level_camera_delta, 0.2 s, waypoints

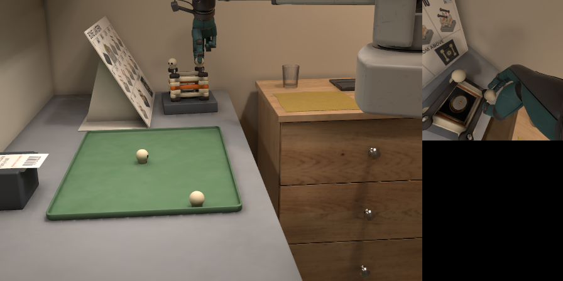R -41 291 1680, 1 97 -24, -6 24 97, 34, tips 15 23 122, 24 72 123, 7 72 123, -8 30 77, -18 32 69. Base. Camera 431, -1 31 95, 100 2 0

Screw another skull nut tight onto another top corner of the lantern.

R500500501501440501500t500500500m500500500r499500501l500501502 B500500500
